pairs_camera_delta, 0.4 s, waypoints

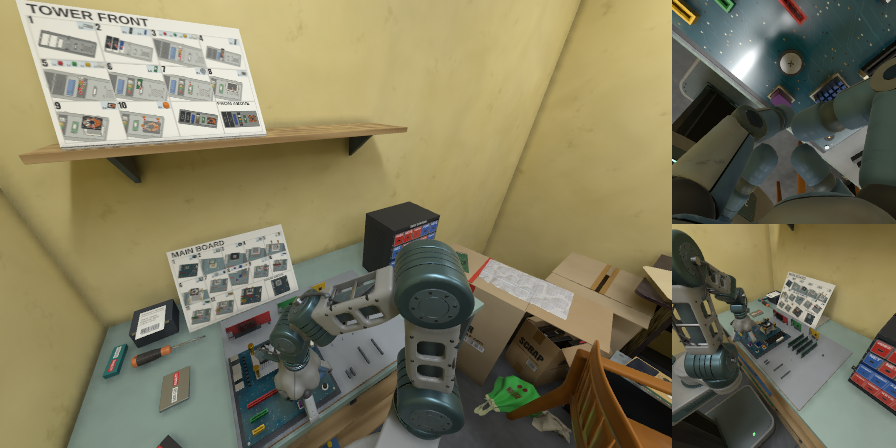R -88 441 580, 0 87 49, 86 -25 44, 2, tips 0 0 158, 20 0 124, 0 21 125, -20 0 124. Base. Camera 739, 0 -88 -48

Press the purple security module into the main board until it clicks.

position x=-1 y=+5 z=+1 rotation rx=-0.1 ry=-0.1 rz=+0.1 grip=-1 thumb thumb_x=+0 thumb_y=-1 thumb_z=-1 index index_x=+0 index_y=+0 index_z=+0 middle middle_x=+0 middle_y=+0 middle_z=+0 ring ring_x=+0 ring_y=+0 ring_z=+0 | base forward=+0 left=+0 turn_left=+0.0
